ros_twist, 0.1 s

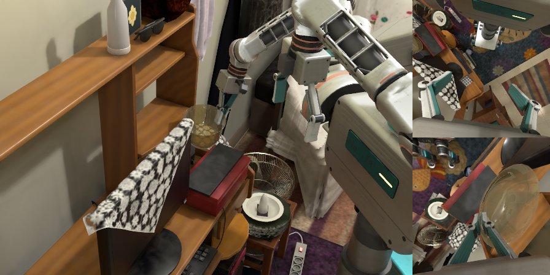R 270 -611 285, 26 4 -96, 95 14 26, 5. L 341 -28 678, 0 0 -100, 0 100 0, 144. Camera 856 790 1307, -29 -75 -59, -95 32 5

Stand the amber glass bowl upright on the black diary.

right_twist: {linear: {x: -0.062, y: -0.003, z: -0.165}, angular: {x: -0.07, y: 0.04, z: 0.59}}
right_gripper: {position: 0.000}
left_twist: {linear: {x: 0.000, y: 0.000, z: 0.000}, angular: {x: 0.00, y: 0.00, z: 0.00}}
left_gripper: {position: 0.144}
